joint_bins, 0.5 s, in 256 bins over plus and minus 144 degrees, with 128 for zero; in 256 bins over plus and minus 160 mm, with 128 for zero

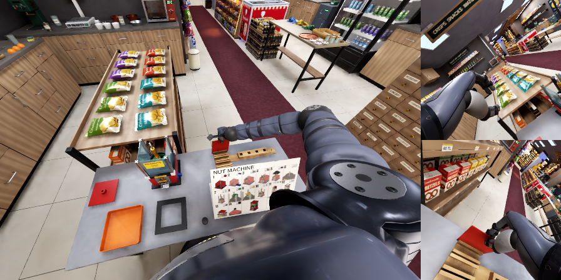R joints 61 53 -102 88 19 -45 94, 563 -329 139, 5 -1 -100, 96 -26 5, 0, tips 15 37 125, 24 50 126, 6 51 125, -9 40 60, -21 40 54. L joints -45 70 64 126 98 -41 -9, 459 371 562, 52 -25 -82, -74 35 -57, 35, tips 15 -22 124, 24 -71 125, 7 -71 125, -10 -40 66, -22 -39 59. Torso joints 880. Base. Head -27 52. Camera 117 -33 824, 55 -28 -79, -45 -89 0

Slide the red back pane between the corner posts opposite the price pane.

135 133 128 137 135 123 123 0 128 128 128 128 128 128 128 128 128 127 128 126 127 130 125 128 128 128 128 128 128 128 91 128 128 128 128 128 128 128 128 128 128 128 128 128 128 128 127 128 128 128 128 128
